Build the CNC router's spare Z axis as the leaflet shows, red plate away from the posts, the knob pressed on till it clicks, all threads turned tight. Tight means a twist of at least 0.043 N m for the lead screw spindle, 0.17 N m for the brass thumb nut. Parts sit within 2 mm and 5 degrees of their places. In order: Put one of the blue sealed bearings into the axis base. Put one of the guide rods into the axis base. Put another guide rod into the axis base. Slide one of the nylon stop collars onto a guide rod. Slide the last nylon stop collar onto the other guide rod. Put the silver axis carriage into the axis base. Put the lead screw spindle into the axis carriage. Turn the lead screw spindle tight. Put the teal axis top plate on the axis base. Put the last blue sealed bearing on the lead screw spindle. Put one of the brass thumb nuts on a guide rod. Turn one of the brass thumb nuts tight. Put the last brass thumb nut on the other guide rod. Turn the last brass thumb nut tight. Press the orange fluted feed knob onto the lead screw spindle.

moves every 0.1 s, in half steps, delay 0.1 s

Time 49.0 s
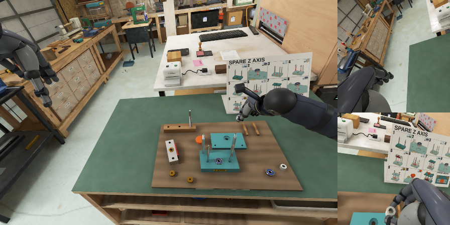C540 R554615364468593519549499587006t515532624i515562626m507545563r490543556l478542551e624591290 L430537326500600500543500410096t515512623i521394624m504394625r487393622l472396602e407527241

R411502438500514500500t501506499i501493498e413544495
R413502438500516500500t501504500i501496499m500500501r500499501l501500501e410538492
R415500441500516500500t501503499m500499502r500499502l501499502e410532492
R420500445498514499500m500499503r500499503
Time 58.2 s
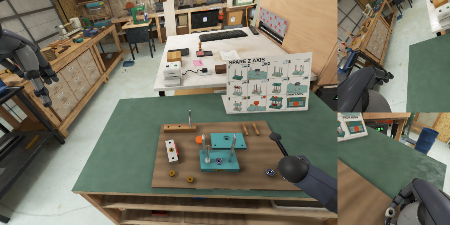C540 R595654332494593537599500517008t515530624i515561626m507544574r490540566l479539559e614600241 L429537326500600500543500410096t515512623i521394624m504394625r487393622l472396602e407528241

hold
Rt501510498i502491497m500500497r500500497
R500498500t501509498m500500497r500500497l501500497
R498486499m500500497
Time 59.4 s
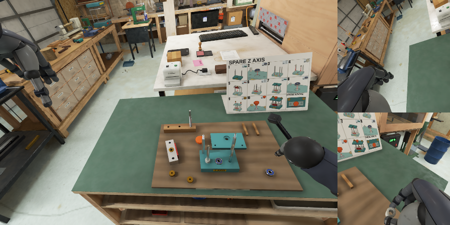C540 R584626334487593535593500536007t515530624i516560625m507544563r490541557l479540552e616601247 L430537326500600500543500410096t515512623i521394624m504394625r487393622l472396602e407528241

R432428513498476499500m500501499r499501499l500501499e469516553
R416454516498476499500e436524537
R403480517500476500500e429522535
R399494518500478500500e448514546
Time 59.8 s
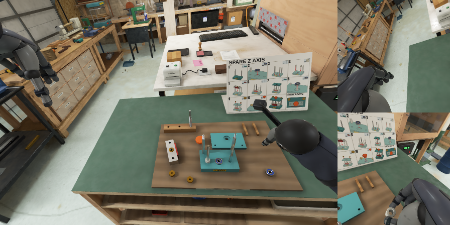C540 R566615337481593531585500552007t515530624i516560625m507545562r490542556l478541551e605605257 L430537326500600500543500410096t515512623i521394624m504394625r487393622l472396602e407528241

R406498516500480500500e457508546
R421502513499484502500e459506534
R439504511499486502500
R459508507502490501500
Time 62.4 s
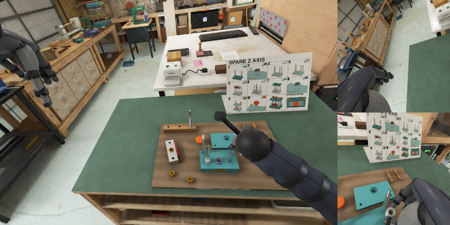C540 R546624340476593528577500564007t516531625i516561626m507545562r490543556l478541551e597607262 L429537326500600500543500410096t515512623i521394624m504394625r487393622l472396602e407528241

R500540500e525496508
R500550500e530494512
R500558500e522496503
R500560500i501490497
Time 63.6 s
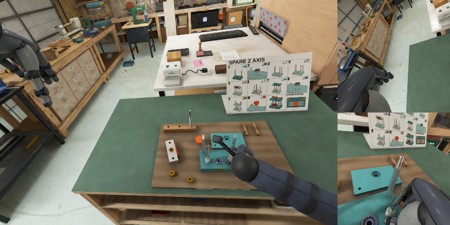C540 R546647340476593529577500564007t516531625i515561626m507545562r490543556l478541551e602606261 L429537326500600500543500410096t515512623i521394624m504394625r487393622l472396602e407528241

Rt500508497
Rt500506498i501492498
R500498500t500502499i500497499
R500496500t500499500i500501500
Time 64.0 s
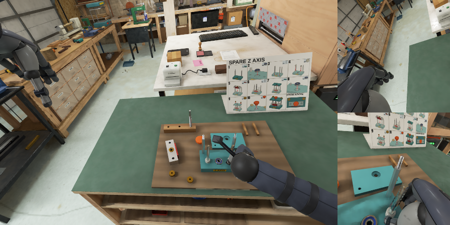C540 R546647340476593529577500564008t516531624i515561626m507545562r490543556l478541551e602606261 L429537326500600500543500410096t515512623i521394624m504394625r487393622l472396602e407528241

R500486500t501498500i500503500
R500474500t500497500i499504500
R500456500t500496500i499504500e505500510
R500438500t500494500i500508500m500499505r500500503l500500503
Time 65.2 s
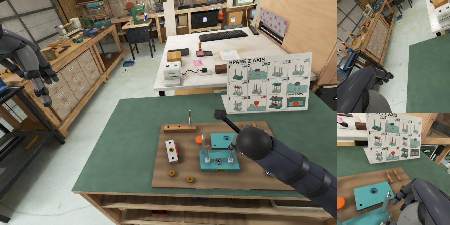C540 R546621340476593528577500564019t515523624i515571625m506544573r490541564l478540558e599606267 L430537326500600500543500410096t515512623i521394624m504394625r487393622l472396602e407528241

Rm500500501r500499501
Rt500496501i500505501m500500504r500499502
Rt500486502i500514502m499502519r500498514l501498506
Rt500474501i501527501m498522542r498510539l501500526
Rt500470498i503528498m497555545r497543553l497522545
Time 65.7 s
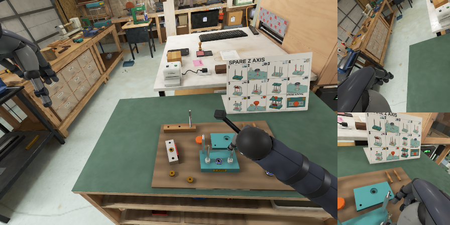C540 R546621340476593529577500564032t515515626i515581627m506543587r490538574l480538563e599606267 L429537326500600500543500410096t515512623i521394624m504394625r487393622l472396602e407527241

Rt500478497i503519497m499553530r496565540l490556539
Ri505509498m500539509r499550517l492558519
Rm501518500r501527501l496542497
Rr501511498l501518493
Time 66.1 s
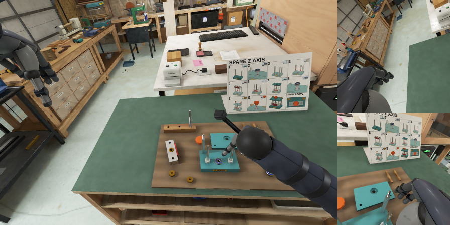C540 R546621340476593529577500564096t515488623i520605625m504600626r487599623l471593608e599606267 L429537326500600500543500410096t515512623i521394624m504394625r487393622l472396602e407527241

Rl501507496
Rl500505497
hold
hold
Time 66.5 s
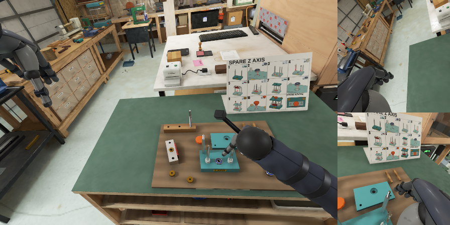C540 R546621340476593529577500564096t515488623i521606624m504606625r487607621l473602604e599606267 L429537326500600500543500410096t515512623i521394624m504394625r487393622l472396602e407527241

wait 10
R497476501t500511502i500491501m500494500r500494500l500495503
R493452502500498500500m500488500r500488500
R478440507500490500500i500493501m500488500r500488500l500495502
R464438513501480496500t500505500i500495500m500495500r500495500l500497501
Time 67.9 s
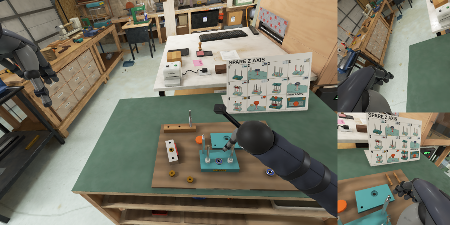C540 R543612341475593528575500566083t515498625i521597625m504596625r487596622l473595607e596606271 L430537326500600500543500410096t515512623i521394624m504394625r487393622l472396602e407527241

R456452517503462492500t500501500i500498500m500501500r500497500e494492555
R451470519504442489500t500505500i500496500m499500500e520486553
R445484519506432487500t500501500i500498500m500497500l499503499e529484550
R438490521506432489500t500504500m500498500e524480548
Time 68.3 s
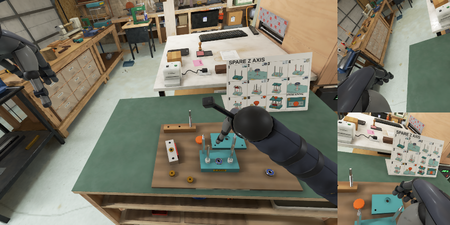C540 R532605345474594521545493589077t515502625i521593625m504594625r487593621l473591608e597603282 L429537326500600500543500410096t515512623i521394624m504394625r487393622l472396602e407528241

R431496523506432489500t500499500m500498500e518478553
R428500526506432489500
R428504524506432489500
R431508523506430489500
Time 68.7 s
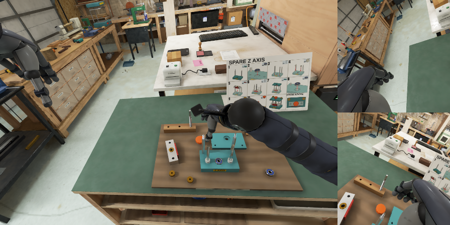C540 R517605349474596511495487599076t515501625i521592625m504593625r487593621l473593608e599598294 L429537326500600500543500410096t515512623i521394624m504394625r487393622l472396602e407528241

R435516522506430489500
R440524522506432489500
R445534519506432489500
R450542517506432489500
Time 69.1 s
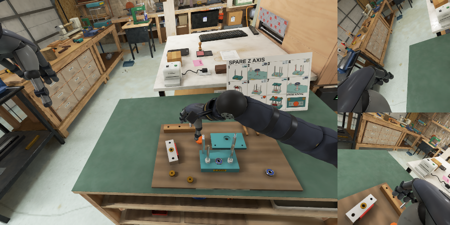C540 R504610353480598503445486583076t515501625i521592625m504593625r487593621l473593608e599591306 L430537326500600500543500410096t515512623i521394624m504394625r487393622l472396602e407528241

R453550513503432491500
R457558515503432491500
R461564514506432489500
R464566513506432489500
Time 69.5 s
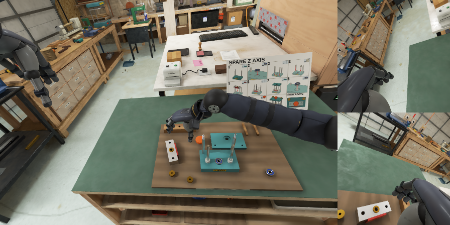C540 R495622356489599498411491545076t515501625i521592625m504593625r487593621l473593608e595584316 L429537326500600500543500410096t515512623i521394624m504394625r487393622l472396602e407528241

R464568511506432489500
R464566511505434491500
R470558509505442491500
R475548506504454493500
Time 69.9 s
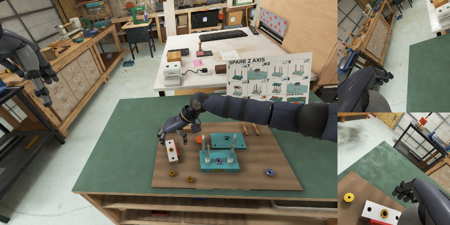C540 R488636358498600499400498498076t515501625i521592625m504593625r487593621l473593608e580578321 L429537327500600500543500410096t515512623i521394624m504394625r487393622l472396602e407528241

R484542503503472497500
R494534500503488499500
R500520500
hold
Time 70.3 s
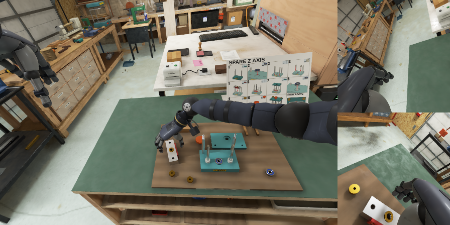C540 R486643359500600500401500485076t515501625i521592625m504593625r487593621l473593608e572578321 L429537326500600500543500410096t515512623i521394624m504394625r487393622l472396602e407528241

R502500501500500500500
R500500500
hold
R500502500t500503500i500496500m500496500r500496500l500496501
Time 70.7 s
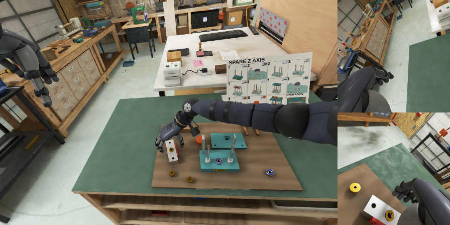C540 R486643359500600500401500485076t515501625i521592625m504593625r487593621l473593608e571578321 L429537326500600500543500410096t515512623i521394624m504394625r487393622l472396602e407528241

R500514500t500504500i500495500m500495500r500495500l500495502
R500528500500498500500t500504500i500495500m500495500r500495500l500495501
R500534500t500504500i500495500m500495500r500495500l499497500
R500532500t500504500i500495500m500495500r500495500
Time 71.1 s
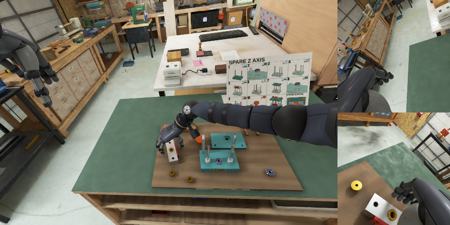C540 R486648359500600500401500484066t515505625i521586625m504587625r488587621l473586610e569578319 L430537326500600500543500410096t515512623i521394624m504394625r487393622l472396602e407528241

R500526500t500504500i500495500m500495500r500495500l500496500
R502518501t500504500i500495500m500495500r500495500l500496500
R500508500t500504500i500495500m500495500r500495500l500496500
Rt500504500i500495500m500495500r500495500l500497500
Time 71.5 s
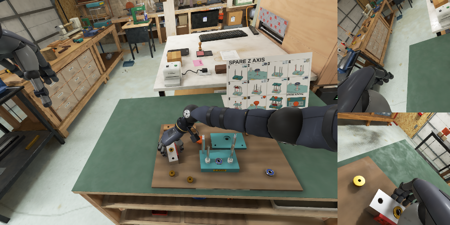C540 R486652359500600500401500484055t515510625i521580625m504580625r488581621l472581610e566579318 L429537326500600500543500410096t515512623i521394624m504394625r487393622l472396602e407528241

R500500500t500504500i500495500m500495500r500495500l500496500
Rt500504500i500495500m500495500r500495500
Rt500504500i500495500m500495500r500495500l500497500
Rt500504500i500499500m500498500r500495500l500496500
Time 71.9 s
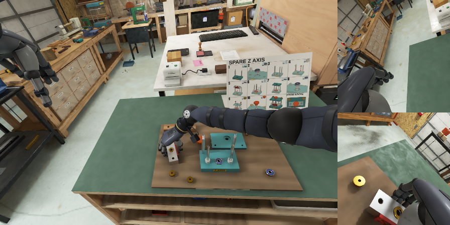C540 R486652359500600500401500484045t515515625i521575626m504575626r488575622l472577610e566579318 L429537326500600500543500410096t515512623i521394624m504394625r487393622l472396602e407528241

Rt500505500i500501500m500501500r500495500
Rt500505499i500497499m500498499r500499500l500494500
Rt501515498i500491499m500495499r500498499
Rt502523495i500486497m500492498r500496499
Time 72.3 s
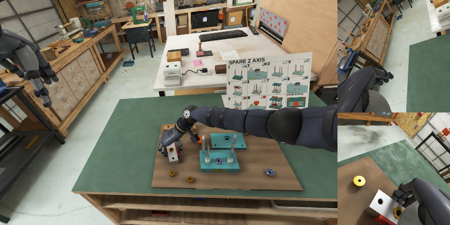C540 R486652359500600500401500484042t515517624i521574625m504574625r487574622l472571610e566579318 L429537326500600500543500410096t515512623i521394624m504394625r487393622l472396602e407528241

Rt502525494i500486497m500492498
Rt502526494i499485497m500491498l500498500
hold
hold
R503488499
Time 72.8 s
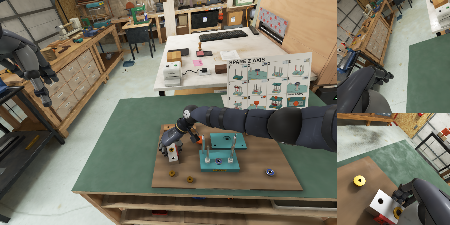C540 R486652359500600500401500484040t516518624i521573625m504573625r487573622l472569610e566579318 L429537326500600500543500410096t515512623i521394624m504394625r487393622l472396602e407528241

R504474499501504498500
R505458498500516500500
R510446495500528500500t500527494r501496499
R518436491500538500500
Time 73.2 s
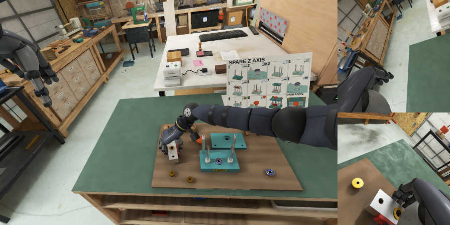C540 R487646359500600500400500492040t516518625i520573625m504573626r487573622l472569610e575580319 L429537327500600500543500410096t515512623i521394624m504394625r487393622l472396602e407528241

R520428490502546501500
R523426489500552500500
R523422489500552500500
R523422489500552500500e538498500
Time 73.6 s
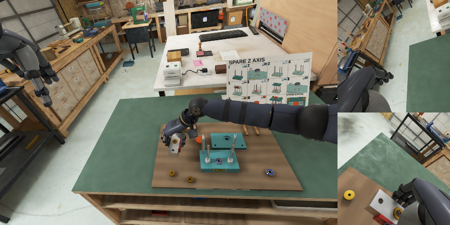C540 R492632357501600500404501526040t516518625i520573625m504573626r488573621l472569610e589580320 L430537327500600500543500410096t515512623i521394624m504394625r487393622l472396602e407528241

R523424489500554500500e526498498
R525428488500554500500
R530432487500552500500t499526493r500497500
R537442483501552498500
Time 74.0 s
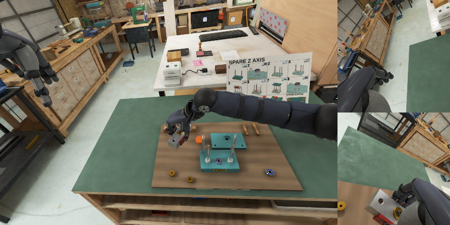C540 R497616355500600501421500562040t516518625i520573625m504573626r488573621l472569610e593581318 L429537327500600500543500410096t515512623i521394624m504394625r487393622l472396602e407527241

R544454481501554498500
R552468478499554497500
R562482475499552497500r500495499
R569496471501552498500
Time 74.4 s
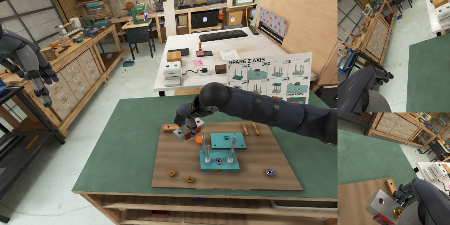C540 R508608351501600501451500587040t515518624i520573625m504573626r487573622l472569610e596584315 L429537327500600500543500410096t515512623i521394624m504394625r487393622l472396602e407527241

R572506470501552498500
R569512471499550497500
R564516473499548497500e517518474
R552520478499542497500e513514479
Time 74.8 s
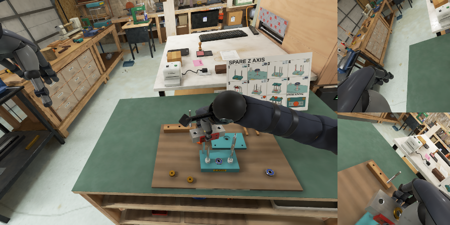C540 R523609345501600501487499599040t515518624i520573625m504573626r487573622l472569610e601589308 L430537327500600500543500410096t515512623i521394624m504394625r487393622l472396602e407528241

R540520482499532497500
R525518488497520497500
R513516492499510497500
R506510496
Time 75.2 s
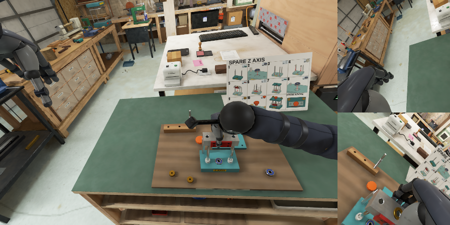C540 R530613342502600500509500600040t515518624i520573625m504573626r487573622l472569610e603591305 L429537327500600500543500410096t515512623i521394624m504394625r487393622l472396602e407528241

hold
hold
hold
R500500500499498497500
R500502500498494495500
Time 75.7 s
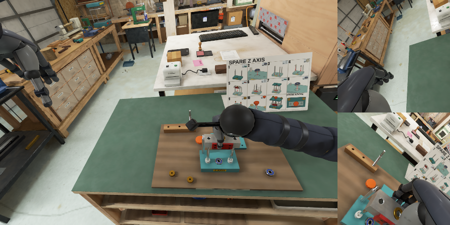C540 R531614342503600500509499600040t515518624i520573625m504573626r487573622l472569610e604591304 L429537327500600500543500410096t515512623i521394624m504394625r487393622l472396602e407528241

R499504497498494495500t498526493m501491497
R501506498
R501506498
R500506500
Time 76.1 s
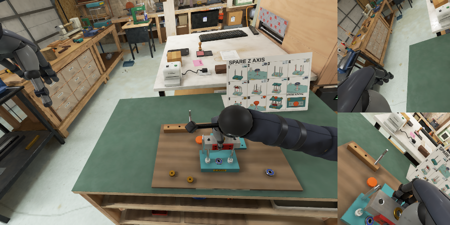C540 R531616342505600499506501600040t514517624i520573625m504573626r487573622l472569610e604591304 L429537327500600500543500410096t515512623i521394624m504394625r487393622l472396602e407528241

R500504500
R501504498
R501502498
R501502498
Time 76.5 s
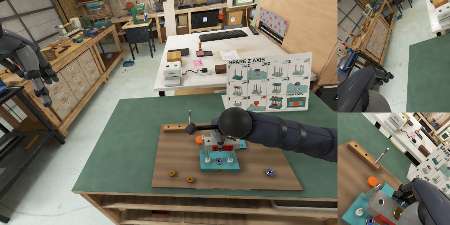C540 R531618341505600499506501600040t514517624i520573625m504573626r487573622l472569610e604591304 L429537327500600500543500410096t515512623i521394624m504394625r487393622l472396602e407528241

R500502500
R500504500t501526494i500486497
R501506498
R499506497
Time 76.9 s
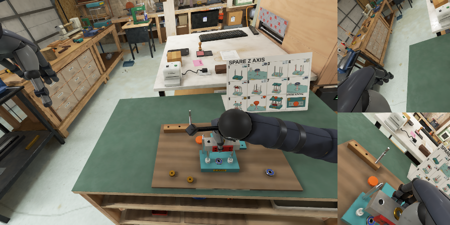C540 R531619342505600499506501600040t514517624i521573625m504573626r487573622l472569610e604591303 L429537327500600500543500410096t515512623i521394624m504394625r487393622l472396602e407528241

hold
R500498500
hold
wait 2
R501508498
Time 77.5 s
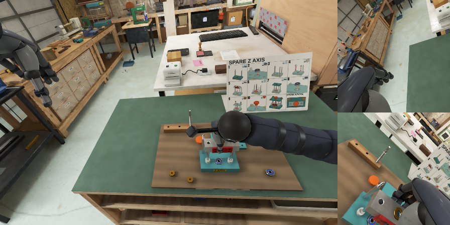C540 R531620342505600499506501600040t515517624i521573625m504573626r487573622l472569610e604592303 L429537327500600500543500410096t515512623i521394624m504394625r487393622l472396602e407528241

R501520498
R501534498
R500544500500502500500
R501554498
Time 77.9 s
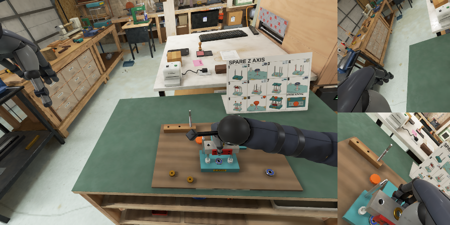C540 R531626342505600499506501600040t515517624i521573625m504573626r487573622l472569610e605593301 L429537327500600500543500410096t515512623i521394624m504394625r487393622l472396602e407528241

R501558498e505506487
R501552498500502500500e503504491
R501540498
R499526497
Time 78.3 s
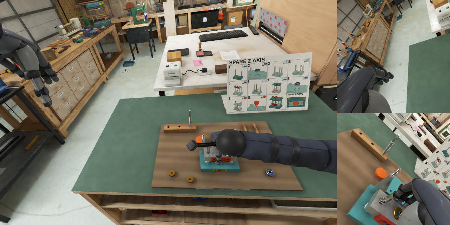C540 R531638341505600499508501600040t515517624i521573625m504573626r487573622l472569610e606594298 L429537327500600500543500410096t515512623i521394624m504394625r487393622l472396602e407527241

R501516498
R501506498
hold
hold
